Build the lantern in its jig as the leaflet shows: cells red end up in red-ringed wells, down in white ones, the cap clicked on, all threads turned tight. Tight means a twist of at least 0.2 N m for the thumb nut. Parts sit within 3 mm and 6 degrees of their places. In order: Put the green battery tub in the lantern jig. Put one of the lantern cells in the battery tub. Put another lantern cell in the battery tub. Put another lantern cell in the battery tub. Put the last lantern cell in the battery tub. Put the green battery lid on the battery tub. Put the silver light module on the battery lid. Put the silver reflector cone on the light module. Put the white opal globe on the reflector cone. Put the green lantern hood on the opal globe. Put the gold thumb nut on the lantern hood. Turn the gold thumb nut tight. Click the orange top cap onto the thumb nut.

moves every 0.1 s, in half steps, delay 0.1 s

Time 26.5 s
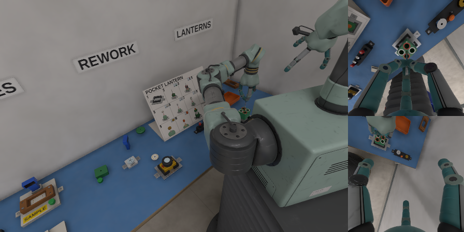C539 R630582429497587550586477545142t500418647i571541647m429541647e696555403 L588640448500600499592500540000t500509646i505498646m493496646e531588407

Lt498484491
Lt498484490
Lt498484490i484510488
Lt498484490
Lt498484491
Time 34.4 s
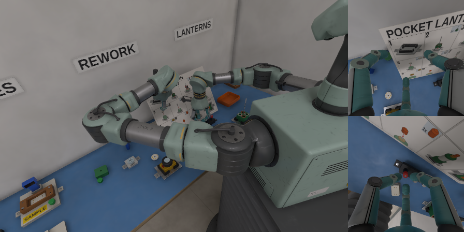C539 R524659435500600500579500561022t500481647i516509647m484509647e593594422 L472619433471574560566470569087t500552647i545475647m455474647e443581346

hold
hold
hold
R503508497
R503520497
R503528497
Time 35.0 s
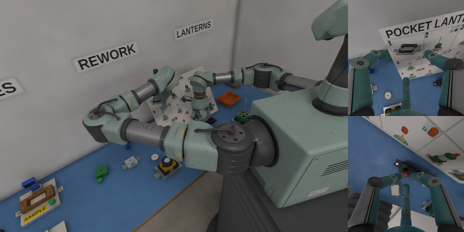C539 R524659435500600500579500562022t500481647i516509647m484509647e593594422 L472619433471574560566470569087t500552647i545475647m455474647e443581346

R503526497
R503520497
R503516497
hold
hold
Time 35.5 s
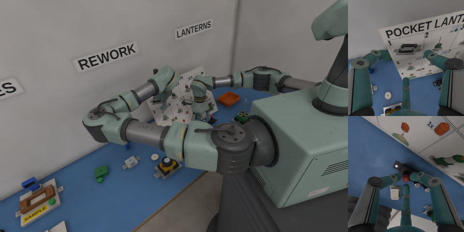C539 R524665434500600500579500561022t500481647i516509647m484509647e593598421 L472619433471574560566470569087t500552647i545475647m455474647e443581346

R502498499
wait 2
R502498499500498500500t500505500i496498500m504498500
hold
Rt500505500i496497500m504497500
Rt500505500i495497500m505497500
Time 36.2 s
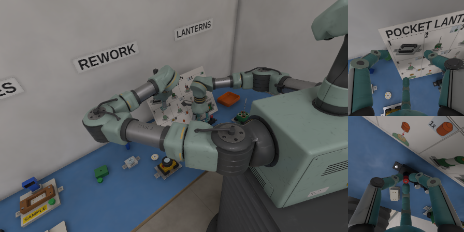C539 R524666434500600500578500562015t500485647i513508647m487508647e593598421 L472619433471574560566470569087t500552647i545475647m455474647e443581346

Rt500505500
Rt500501499i498499499m502499499
Rt500504497i493496496m507496496
Rt500508495i488493492m512493492
R503484497t500511494i486492491m514492491
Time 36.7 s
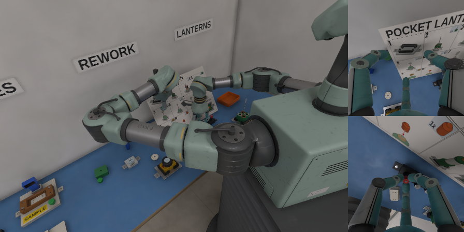C539 R524666434500600500578500562010t500487646i511506647m489506647e593598421 L472619433471574560566470569087t500552647i545475647m455474647e443581346

R503458497
R510426501t500510495
R524398504500504500500m512493493 L502496499
R549390511500508500500
R577398521500512500500
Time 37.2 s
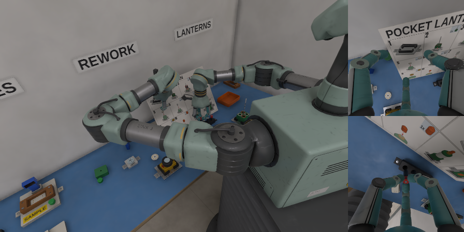C539 R525654435500600500579500561009t500487646i511506646m489506646e594592423 L472619433471574560566470569087t500552647i545475647m455474647e443581346

R600412527500514500500e595452538
R616424531500516500500e604464536
R620432532498518499500
R622434533498520499500
R620436532498520499500
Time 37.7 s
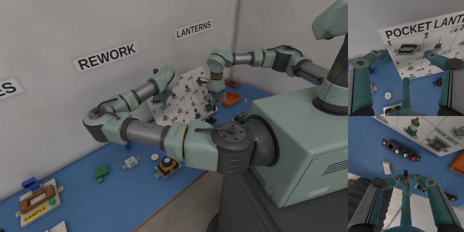C539 R547637441500600500585500552009t500487646i511506646m489506646e614581430 L473618433471574560566470569087t500552647i545475647m455474647e443581346

R622434533500518500500
R622438533500518500500
R624440533501518498500
R622460533499518498500
R620492532499518498500e596500491
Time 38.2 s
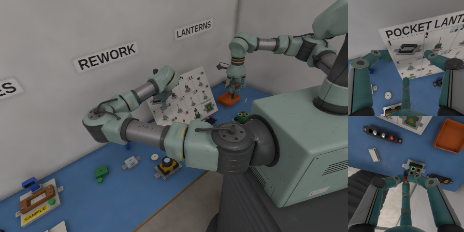C539 R572624448500600500592500540009t500487646i511506646m489506646e638573432 L472619433471574560566470569087t500552647i545475647m455474647e443581346

R600534527498516499500e581534493
R574578518500512500500
R543604510
R522614504i488492493
R508606500
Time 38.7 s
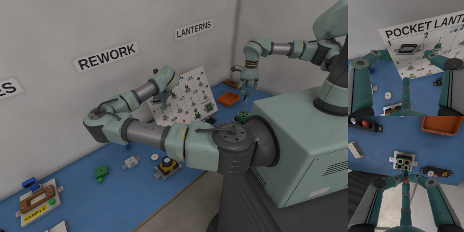C539 R588636453500600500595500532009t500487646i511506646m489506646e655579430 L473619433471574560566470569087t500552647i545475647m455474647e443582345

R502594499
R501570496
R501542496
R502518499
hold
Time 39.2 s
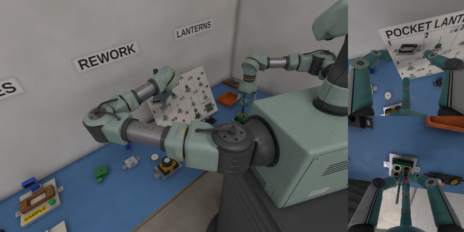C539 R589652453500600500595500531009t500487646i511506646m489506646e656590430 L472619433471574560566470569087t500552647i545475647m455474647e443582346

hold
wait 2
R502502499
R504506499
R504510499
R504512499
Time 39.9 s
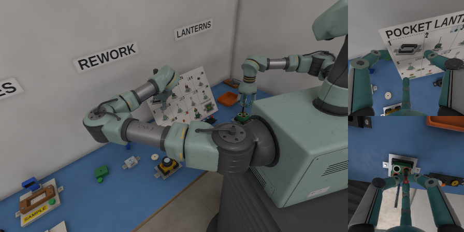C539 R589653453500600500595500532009t500487646i511506646m489506646e656591430 L472619433471574560566470569087t500552647i545475647m455474647e443582346

R502512499
R502512499
R501508498
hold
hold
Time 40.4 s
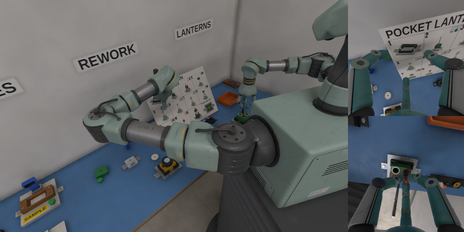C539 R589656453500600500595500532009t500487646i511506646m489506646e656593430 L472619433471574560566470569087t500552647i545475647m455474647e443582346

R502498499
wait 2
R502520499
R502540499
R502540499
R502522499
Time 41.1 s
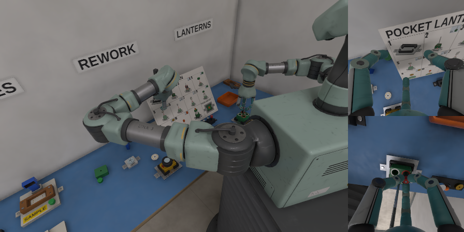C539 R589660453500600500595500532009t500487646i511506646m489506646e655595430 L472619433471574560566470569087t500552647i545475647m455474647e443582346

hold
hold
hold
R501498498t500507497i491494495m509494495
Rt500503499i497498498m503498498
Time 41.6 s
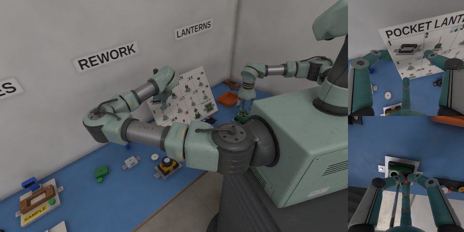C539 R589662453500600500595500532009t500487646i511506646m489506646e655596429 L472619433471574560566470569087t500552647i545475647m455474647e443582346

Rt500499500i501500500m499500500
Rt500498500i502501500m498501500
Rt500497500i503502500m497502500
Rt500497500m497502500
Ri503502500
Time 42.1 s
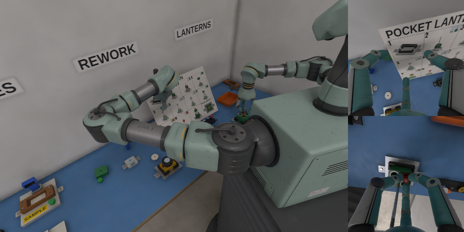C539 R589662453500600500595500532015t500484646i514507646m487507646e655597429 L472619433471574560566470569087t500552647i545475647m455474647e443582346

Rt500498500m498501500
R502484499
R502460499t500499500m499501500
R502428499t500499500
R502402499e498448506
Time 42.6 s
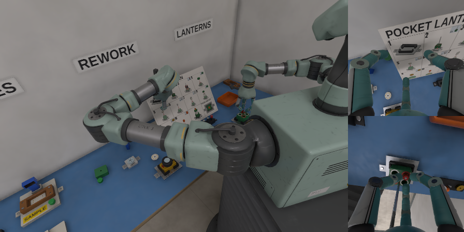C539 R589659453500600500595500532020t500482646i516509646m484509646e655595429 L472619433471574560566470569087t500552647i545475647m455474647e443582346

R501382496
R500370494500498500500
R495372482500496500500
R486386467498494499500
R473424447498490499500
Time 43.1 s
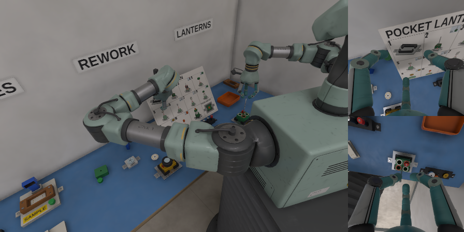C539 R589635452500600500594500533021t500481646i516509646m484509646e656581430 L472619433471574560566470569087t500552647i545475647m455474647e443582346

R459472429500486500500
R438514421500482500500
R419542424500480500500
R401552438500480500500e401546513
R388556453500480500500
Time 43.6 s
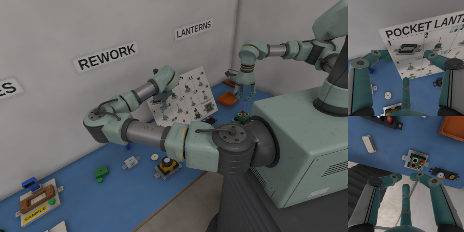C539 R577633438500600500590500543021t500481646i516509646m484509646e648577431 L472619433471574560566470569087t500552647i545475647m455474647e443582346

R379552472499480502500
R375550487499480502500
R375546502499482502500
R374542514500484500500
R380542524502486501500
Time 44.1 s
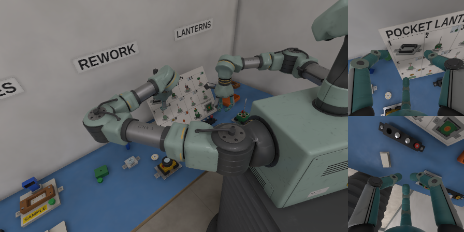C539 R551644435500600499583500555021t500481646i516509646m484509646e624585432 L472619433471574560566470569087t500552647i545475647m455474647e443582346

R387546528501486502500
R411554524501490502500
R444562516
R475556508
R495538503501498502500
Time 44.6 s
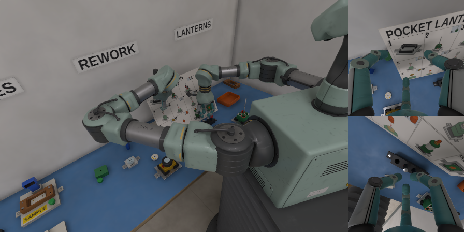C539 R531655439501600499579500561021t500481646i516509646m484509646e600590426 L472619433471574560566470569087t500552647i545475647m455474647e443582346

hold
R502504499
R502500499
hold
hold
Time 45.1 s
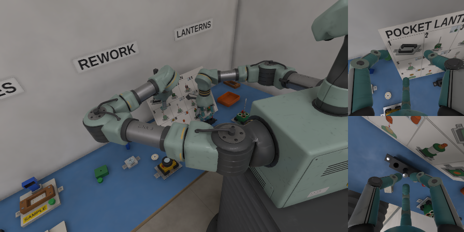C539 R530659440500600500578500562021t500481646i516509646m484509646e599593425 L472619433471574560566470569087t500552647i545475647m455474647e443582346

hold
R503508497
R501518496e489522493
R501526496e488526492
R501526496501500498500e486526490
R501522496
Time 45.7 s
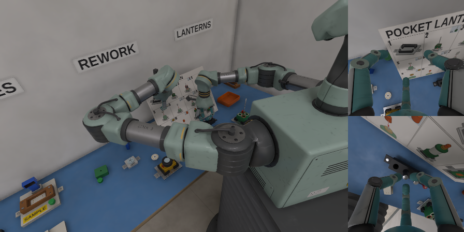C539 R530662440500600499579500562021t500481646i516509646m484509646e599596424 L472619433471574560566470569087t500552647i545475647m455474647e443581346

R501516496
hold
R502502499
hold
hold
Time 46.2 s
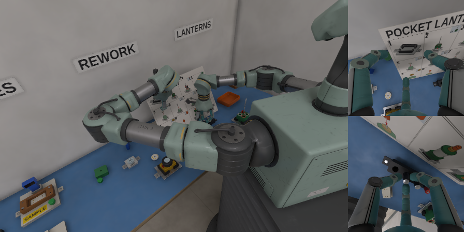C539 R530666439501600500579500562021t500481646i516509646m484509646e598598423 L472619433471574560566470569087t500552647i545475647m455474647e443582346

Rt500505500i496498500m504498500
hold
Rt500505500i496498500m504498500
Rt500505500i496498500m504497500
Rt500505500i496498500m504497500
Rt500501499i499499499m501499499
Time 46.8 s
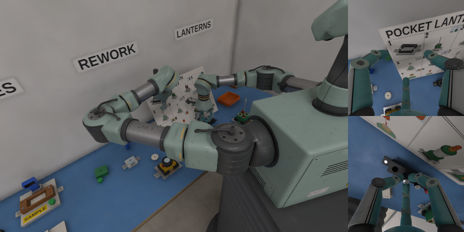C539 R530666439501600500578500562012t500487647i512507647m487508647e598598423 L472619433471574560566470569087t500552647i545475647m455474647e443582346

Rt500504497i494496496m506496496
Rt500508495i489493493m511493493
R502486499t500511495i486492492m514492492
R503462497
R509432498t500508496i490495494m511494494
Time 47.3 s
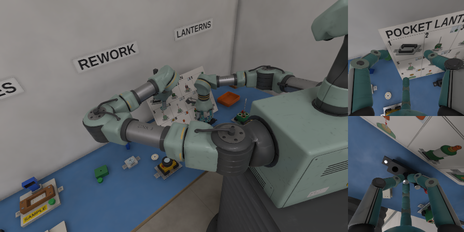C539 R530665439501600500578500562009t500488646i511506646m489507646e598598423 L472619433471574560566470569087t500552647i545475647m455474647e443582346

R516404500501502502500t500507497i492496496m509495495
R538392504500510500500
R566398509500518500500m509494495
R595422515498526499500
R615454519500532500500t500507496i491495495e606484531
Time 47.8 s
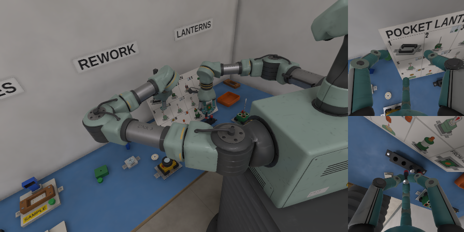C539 R534648440500600500581500558009t500488646i511506646m489507646e604587427 L472619433471574560566470569087t500552647i545475647m455474647e443582346

R627480522498536499500t500509496i489494494m511493494
R631494521498538499500t500509495m511493493
R633500521498538499500i488493493m512492493
R631502521500536500500
R625508521501536498500
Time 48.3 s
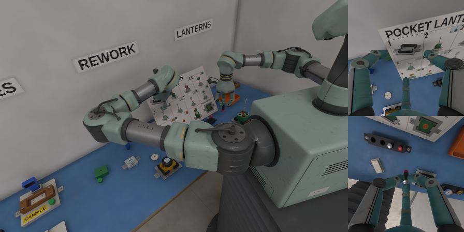C539 R560643445500600500593500536009t500488646i511506646m489507646e629585432 L472619433471574560566470569087t500552647i545475647m455474647e443581346

R617516519501532498500e599524494
R591530514499526498500e575532491
R560546508498516499500e548536492
R530548504e520532495 L502498499
R512534501e505524497
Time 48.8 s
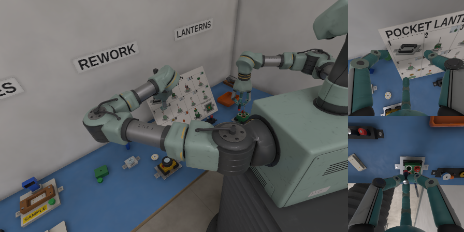C539 R581647448500600500599500516009t500488646i511506646m489507646e649590431 L473619433471574560566470569087t500552647i545475647m455474647e443581345

hold
R502502499
hold
hold
hold
R502500499
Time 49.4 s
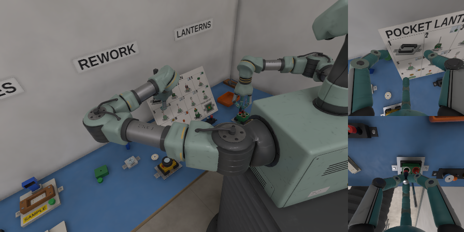C539 R583652449501600499599500515009t500488646i511506646m489507646e651592431 L472619433471574560566470569087t500552647i545475647m455474647e443581346

R502504499
R504508499
R504510499
R504512499
R502512499
R502510499
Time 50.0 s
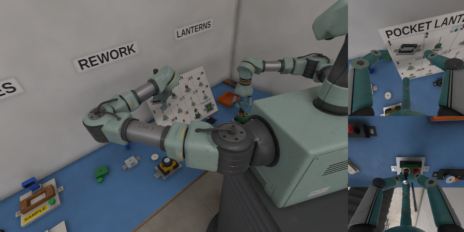C539 R583654449501600499599499515009t500488646i511506646m489507646e651594431 L472619433471574560566470569087t500552647i545475647m455474647e443582346

R502506499
hold
hold
hold
R502512499
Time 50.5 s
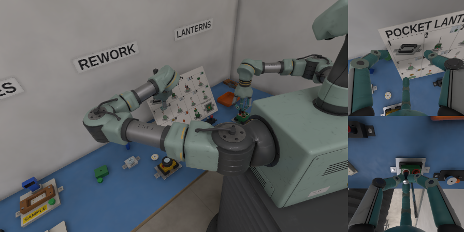C539 R583656449501600499599499515009t500488646i511506646m489507646e651595430 L472619433471574560566470569087t500552647i545475647m455474647e443581346

R502526499
R502536499
R501534498
hold
R501510496
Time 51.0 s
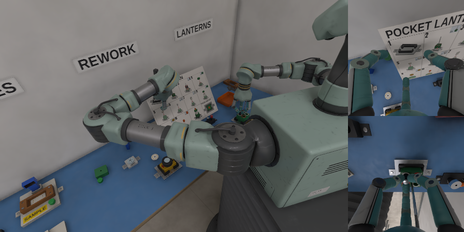C539 R583662449501600499599499515009t500488646i511506646m489507646e650598430 L472619433471574560566470569087t500552647i545475647m455474647e443582346

hold
hold
hold
Rt500506497i493497496m507494496
Rt500502499i497499499m502498499
Rt500499500i501500500m499500500
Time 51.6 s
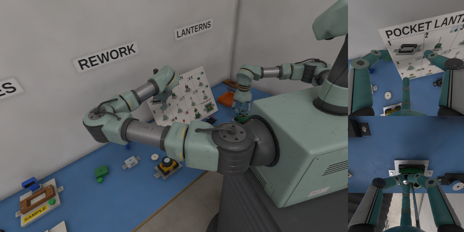C539 R583663449501600499599499515009t500488646i511506646m489507646e650599430 L472619433471574560566470569087t500552647i545475647m455474647e443581346

Rt500498500i502501500m498501500
Rt500497500i503501500m498502500
Rt500497500i503502500m497502500
Rt500497500
Ri502502500
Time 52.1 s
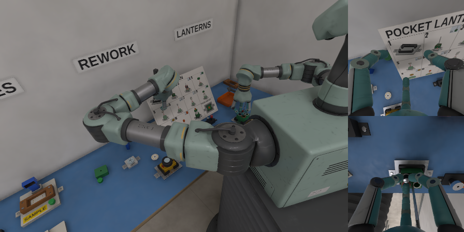C539 R583663449501600499599499515016t500484646i514508646m486508647e650599430 L472619433471574560566470569087t500552647i545475647m455474647e443582346

R498484499502498501500t500498500
R492462498502496501500i501501500
R468450496502488501500
R432454490500478500500
R396466486500466500500i501500500
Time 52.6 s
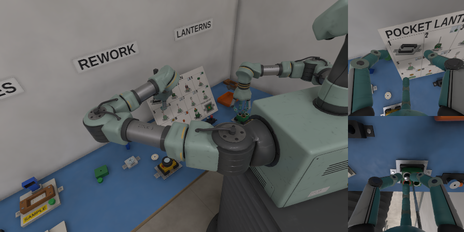C539 R581658449500600500599500517021t500481646i516509646m484509647e649596431 L473619433471574560566470569087t500552647i545475647m455474647e443582346

R374474485500460500500
R362478481500456500500e360486497
R360480481499454502500m499500500
R366484483501456502500
R378492484501460502500
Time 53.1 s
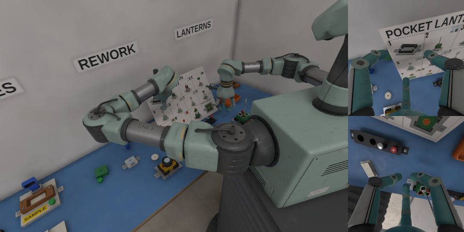C539 R556653446501600500590499544021t500481646i517509646m484509647e624591432 L472619433471574560566470569087t500552647i545475647m455474647e443582346

R404512487502468501500
R440538492502480501500
R472548495
R492536498501496502500
R501518498
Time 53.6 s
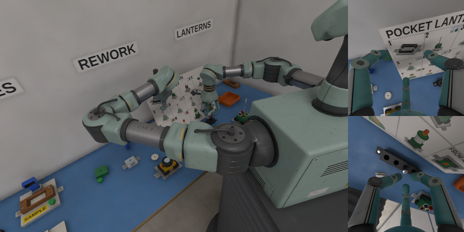C539 R537657444501600500579499561022t500481646i517509646m483509647e605592427 L472619433471574560566470569087t500552647i545475647m455474647e443582346

hold
hold
hold
hold
hold
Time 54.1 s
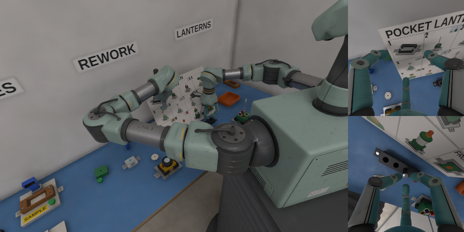C539 R536660444500600501578500562022t500481646i517509646m483509647e605594427 L472619433471574560566470569087t500552647i545475647m455474647e443582346

R502508499
R501518498498500499500
R501526496
R501524496
R501520496
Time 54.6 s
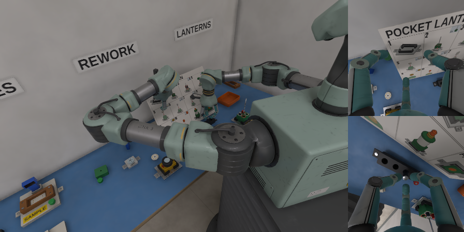C539 R536663444500600500578500562022t500481646i517509646m483509647e604595426 L472619433471574560566470569087t500552647i545475647m455474647e443582346

R501514498
hold
hold
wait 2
Rt500505500i496498500m505498500
hold
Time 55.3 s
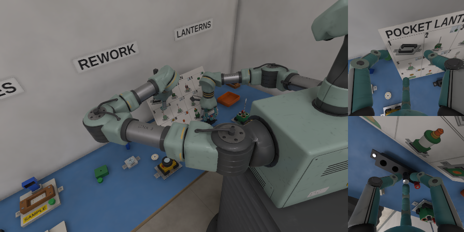C539 R536666444500600500578500562022t500481646i517509646m483509647e604597426 L472619433471574560566470569087t500552647i545475647m455474647e443582346

Ri496498500m505497500
Rt500505500i496498500m505497500
Ri496498500m505497500
Rt500499500i498499500m501499499
Rt500503498i495497497m506496496
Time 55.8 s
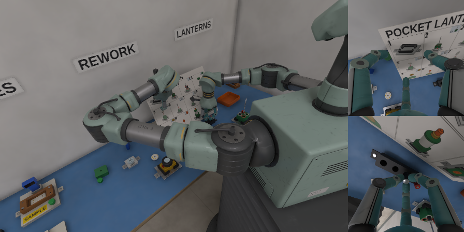C539 R536665444500600500578500562011t500487647i512507647m488507648e604597426 L472619433471574560566470569087t500552647i545475647m455474647e443582346

Rt500508496i490494494m511493493
Rt500512494i487492492m515492491
R502492499t500508496i492495495m510495494
R503470497
R507444496500498500500i491495495m509494495
